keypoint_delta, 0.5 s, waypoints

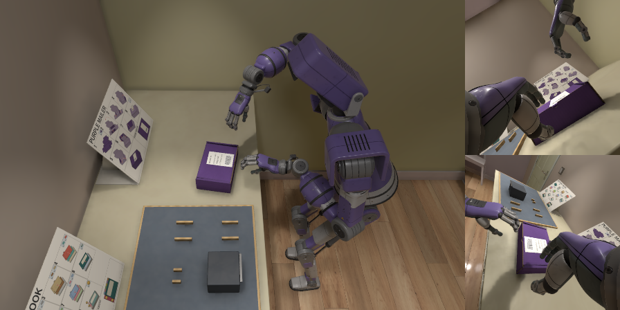R 43 1034 1133, -1 100 0, -63 0 -78, 51, tips 15 14 124, 21 80 126, 4 80 126, -13 80 122. L 83 1131 955, -73 67 11, 66 74 -11, 51, tips 15 -14 124, 21 -80 125, 4 -80 125, -13 -80 122. Base. Camera 2048, 1 74 67, 100 -1 0

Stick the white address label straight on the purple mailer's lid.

done
